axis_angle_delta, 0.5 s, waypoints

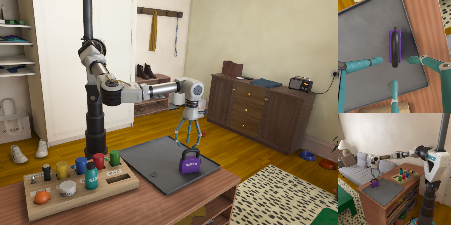R 535 -513 168, -1 0 -100, -28 -96 0, 60, tips 0 -36 200, 31 18 200, -31 18 199. Base. Camera 278 -1588 738, 13 93 -35, 99 -11 8

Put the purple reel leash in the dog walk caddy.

position: -0.1 0.1 -9.3; rotation: -0.44 -0.87 0.22 0.3; gripper: 5.9; thumb: 0.0 0.0 0.0; index: 0.0 0.0 0.0; middle: 0.0 0.0 0.0
base: 0.0 0.0 0.0
